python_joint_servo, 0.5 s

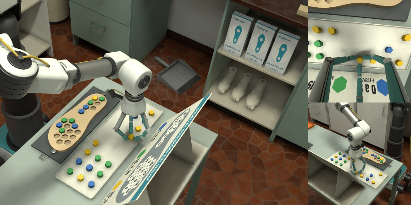R joints 74 18 -107 89 74 -69 12, 555 -5 22, 0 -1 -100, 43 90 -1, 25, tips 0 -19 199, 16 9 199, -16 9 199. Torso joints 478. Camera 979 -755 1143, -29 61 -74, 86 51 9
arm.servo_j([1.292, 0.322, -1.870, 1.554, 1.284, -1.199, 0.204])
arm.gripper.move(0.025)
arm.move_thumb(0.000, -0.019, 0.199)
arm.move_index(0.016, 0.009, 0.199)
arm.move_middle(-0.016, 0.009, 0.199)
torso.move(0.478)

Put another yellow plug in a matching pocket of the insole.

arm.servo_j([1.289, 0.321, -1.871, 1.551, 1.280, -1.195, 0.204])
arm.gripper.move(0.002)
arm.move_thumb(0.000, -0.014, 0.199)
arm.move_index(0.011, 0.007, 0.198)
arm.move_middle(-0.011, 0.006, 0.199)
